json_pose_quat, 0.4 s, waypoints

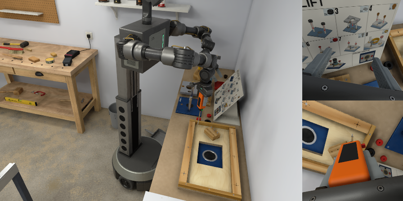R 523 -80 263, 1 1 -100, -77 63 0, 42. L 512 297 261, 70 -10 -71, -14 -99 0, 80. Base. Camera 825 -1256 1064, -41 71 -56, 86 51 2
{"right": {"position": [0.523, -0.080, 0.263], "rotation": [0.008, -0.428, 0.904, 0.002], "gripper": 0.042}, "left": {"position": [0.512, 0.297, 0.261], "rotation": [0.027, 0.922, -0.066, 0.380], "gripper": 0.080}, "base": [0.000, 0.000, 0.000]}

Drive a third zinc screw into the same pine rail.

{"right": {"position": [0.485, -0.084, 0.250], "gripper": 0.032}, "left": {"position": [0.512, 0.298, 0.261]}}
